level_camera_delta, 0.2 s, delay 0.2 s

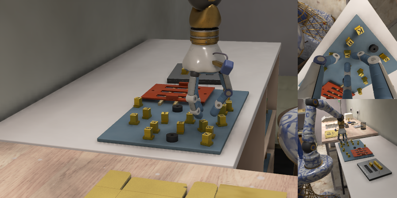R 108 336 958, 0 100 1, -99 0 12, 25, tips 0 -20 147, 18 10 146, -17 10 146. Base. Camera 395, -1 31 95, 100 3 0

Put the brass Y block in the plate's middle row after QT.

R500502500499500499499i500500500m500500500 B500500500
